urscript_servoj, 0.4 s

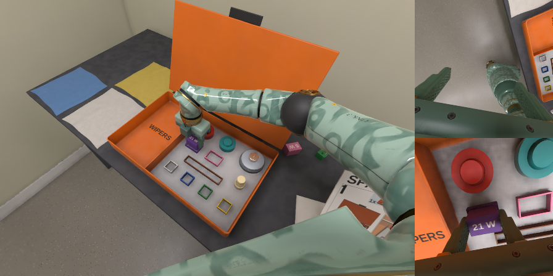R joints 65 15 -83 65 -144 93 -102, 516 -94 41, 1 -1 -100, -81 -59 0, 49. L joints 122 64 -100 100 150 -128 83, 439 364 401, 0 0 -100, 0 -100 0, 110. Torso joints 391. Base. Head -17 54. Camera 118 -21 618, 56 -17 -81, -29 -96 0
servoj([1.1401, 0.2630, -1.4472, 1.1418, -2.5093, 1.6197, -1.7871]) # right
rq_move(141) # right
servoj([2.1228, 1.1144, -1.7396, 1.7482, 2.6192, -2.2353, 1.4428]) # left
rq_move(0) # left
set_torso([0.391])
set_base([0.000, 0.000, 0.0000])
set_head([-0.2989, 0.9497])

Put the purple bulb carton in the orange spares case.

servoj([1.1272, 0.2516, -1.4481, 1.1165, -2.5098, 1.5991, -1.7886]) # right
rq_move(144) # right
set_base([0.000, 0.000, 0.0005])
set_head([-0.2965, 0.9497])
